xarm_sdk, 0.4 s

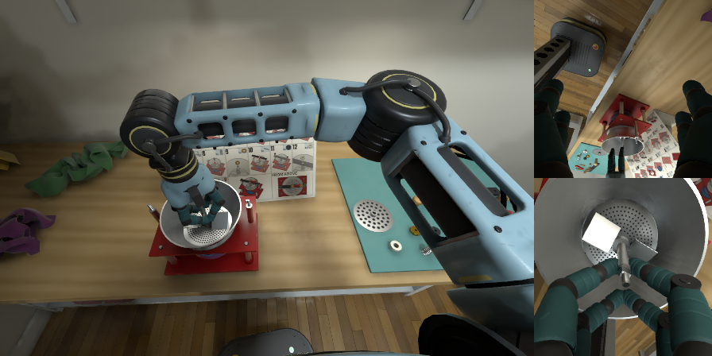R 380 82 1033, 2 -5 -100, 44 -90 5, 4, tips 19 -9 130, 19 11 130, -19 5 130, -19 -4 130. L 248 473 1161, 8 -22 -97, 93 36 0, 112, tips 19 66 131, 19 -66 131, -19 -66 131, -19 66 131. Base. Camera 129 -10 1411, 64 -11 -76, -16 -99 0
right.set_servo_cartesian([379.7, 81.9, 1033.1, 177.2, 0.3, 26.0])
right.set_gripper_position(31)
right.move_thumb(19.0, -9.4, 129.9)
right.move_index(18.6, 10.9, 130.4)
right.move_middle(-18.6, 4.6, 129.6)
right.move_ring(-18.6, -4.5, 129.7)
left.set_servo_cartesian([247.8, 473.3, 1161.2, -179.8, 13.8, 111.4])
left.set_gripper_position(850)
left.move_thumb(18.6, 66.1, 131.1)
left.move_index(18.6, -66.1, 131.0)
left.move_middle(-18.6, -66.1, 131.0)
left.move_ring(-18.6, 66.1, 131.0)
base.move(0.0, 0.0, 0.0)

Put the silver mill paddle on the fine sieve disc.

right.set_servo_cartesian([379.7, 82.4, 1036.3, 177.1, 0.3, 26.0])
right.set_gripper_position(87)
right.move_thumb(18.9, -14.4, 130.1)
right.move_index(18.6, 15.7, 130.6)
right.move_middle(-18.6, 9.2, 129.9)
right.move_ring(-18.6, -9.1, 129.9)
left.set_servo_cartesian([247.8, 473.2, 1161.3, -179.8, 13.8, 111.4])
base.move(0.0, 0.1, 0.0)
